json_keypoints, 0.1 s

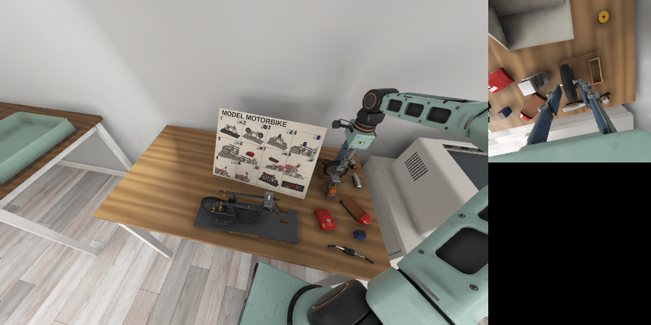R 585 -28 103, -1 0 -100, 98 18 -1, 42. Base. Camera -8 165 649, 60 25 -76, 38 -92 0
{"arm": {"points": [586.0, -28.4, 223.1, 554.5, -33.9, 103.3, 615.3, -22.8, 102.8]}, "base": [0.0, 0.0, 0.000]}

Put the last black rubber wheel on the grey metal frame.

{"arm": {"points": [585.3, -27.5, 219.1, 569.8, -30.1, 99.2, 599.2, -24.7, 99.0]}, "base": [-0.1, -0.1, 0.000]}
